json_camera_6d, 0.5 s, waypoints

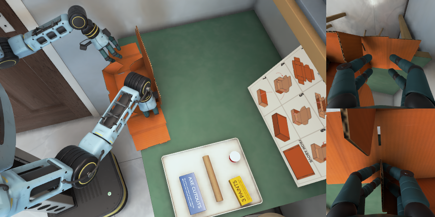R -48 2 978, 15 36 92, -27 -88 39, 0, tips 18 -5 130, 19 7 130, -19 8 130, -19 -5 129. L -207 -238 1052, 48 43 77, -22 -79 58, 36, tips 18 27 131, 19 -26 131, -19 -26 131, -19 26 132. Base. Camera 901, -4 -43 -90
{"right": {"position": [-0.048, 0.002, 0.978], "rotation": [-0.952, 0.304, 0.039, -0.266, -0.882, 0.389], "gripper": 0.000, "thumb": [0.018, -0.005, 0.130], "index": [0.019, 0.007, 0.130], "middle": [-0.019, 0.008, 0.130], "ring": [-0.019, -0.005, 0.129]}, "left": {"position": [-0.207, -0.238, 1.052], "rotation": [-0.852, 0.442, 0.279, -0.218, -0.785, 0.579], "gripper": 0.036, "thumb": [0.018, 0.027, 0.131], "index": [0.019, -0.026, 0.131], "middle": [-0.019, -0.026, 0.131], "ring": [-0.019, 0.026, 0.132]}, "base": [0.000, 0.000, 0.000]}

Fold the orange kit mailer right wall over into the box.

{"right": {"position": [-0.048, 0.006, 0.985], "rotation": [-0.953, 0.300, 0.037, -0.262, -0.881, 0.393], "gripper": 0.000, "thumb": [0.018, 0.015, 0.119], "index": [0.019, -0.022, 0.112], "middle": [-0.019, -0.020, 0.113], "ring": [-0.019, 0.021, 0.113]}, "left": {"position": [-0.183, -0.238, 1.003], "rotation": [-0.926, 0.366, 0.092, -0.265, -0.805, 0.530], "gripper": 0.049, "thumb": [0.019, 0.033, 0.131], "index": [0.019, -0.033, 0.131], "middle": [-0.019, -0.033, 0.131], "ring": [-0.019, 0.033, 0.132]}, "base": [0.000, 0.000, 0.000]}
